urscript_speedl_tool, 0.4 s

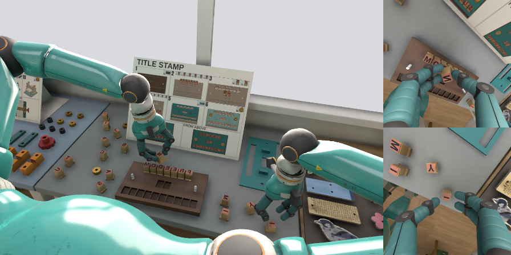R 218 585 380, 0 100 0, 96 0 27, 27, tips 0 -23 146, 12 22 147, -12 22 147. L -91 548 561, 17 98 8, 94 -19 30, 14, tips 0 17 146, 12 -15 147, -12 -15 147. Base. Camera 1451, 1 63 78, 100 -1 0

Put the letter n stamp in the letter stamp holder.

speedl(in_tool([0.000, 0.000, 0.000, 0.00, 0.00, 0.00]), a=5) # right
rq_move(199) # right
set_thumb([0.000, 0.000, 0.000]) # right
set_index([0.000, 0.000, 0.000]) # right
set_middle([0.000, 0.000, 0.000]) # right
speedl(in_tool([-0.091, -0.056, 0.010, -0.20, -0.04, -1.24]), a=5) # left
rq_move(228) # left
set_thumb([0.000, 0.000, 0.000]) # left
set_index([0.000, 0.000, 0.000]) # left
set_middle([0.000, 0.000, 0.000]) # left
set_base([0.000, 0.000, 0.000])
